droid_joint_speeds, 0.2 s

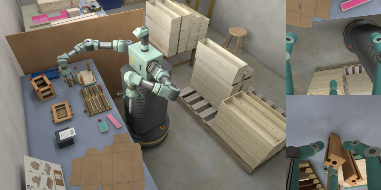R joints 94 42 -108 53 -107 95 -54, 610 -424 81, 0 0 -100, -82 -58 0, 43, tips 0 -29 147, 26 15 147, -26 15 147. L joints 128 65 -99 111 -117 137 -79, 382 354 320, 0 0 -100, 24 -97 0, 142, tips 0 82 147, 71 -41 147, -71 -41 147. Torso joints 307. Base. Camera 911 1228 1444, -40 -57 -72, -82 58 0

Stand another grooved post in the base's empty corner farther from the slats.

[0.00, 0.00, 0.00, 0.00, 0.00, 0.00, 0.00, 0.90, 0.000, 0.017, 0.000, -0.005, -0.003, 0.000, 0.008, -0.004, 0.000, 0.00, 0.00, 0.00, 0.00, 0.00, 0.00, 0.00, 0.00, 0.000, 0.000, 0.000, 0.000, 0.000, 0.000, 0.000, 0.000, 0.000, 0.000, 0.000, 0.000, 0.00]
